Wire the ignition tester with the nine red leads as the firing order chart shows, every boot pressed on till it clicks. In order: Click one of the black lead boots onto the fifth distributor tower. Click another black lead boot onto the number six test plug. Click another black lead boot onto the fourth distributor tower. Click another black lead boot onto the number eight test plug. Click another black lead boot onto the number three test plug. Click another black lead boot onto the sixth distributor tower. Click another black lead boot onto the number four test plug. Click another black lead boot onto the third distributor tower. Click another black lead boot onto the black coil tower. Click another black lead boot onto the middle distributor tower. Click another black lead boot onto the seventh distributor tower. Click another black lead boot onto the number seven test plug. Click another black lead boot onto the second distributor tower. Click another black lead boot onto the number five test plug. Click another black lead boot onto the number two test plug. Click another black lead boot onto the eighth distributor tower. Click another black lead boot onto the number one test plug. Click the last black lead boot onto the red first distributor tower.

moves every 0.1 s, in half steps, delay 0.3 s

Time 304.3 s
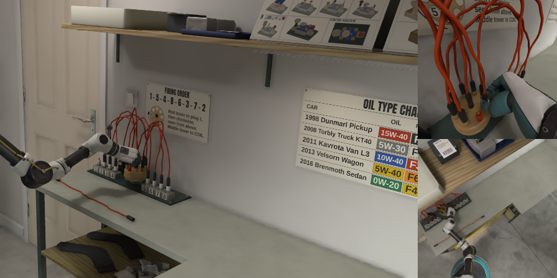C515 R423669768519576563598486486005t517535624i515566627m507545563r490543555l478542551e338659682

R495494495m500498504r500500502l500500502
R494490490i500498500m500500502r500500502
R492484482m500500502r500500502l501500502
R489480472t500499500i500500499
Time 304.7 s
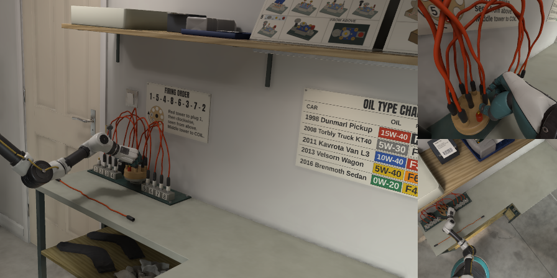C515 R423669769519576562598487487013t516527624i515568625m506543570r490541562l478540555e338659683

R481468452i500501500m500501502r500500502l500500502
R471462435500498500500l500500502
R450464429500490500500r500499501
R427476440498482501500
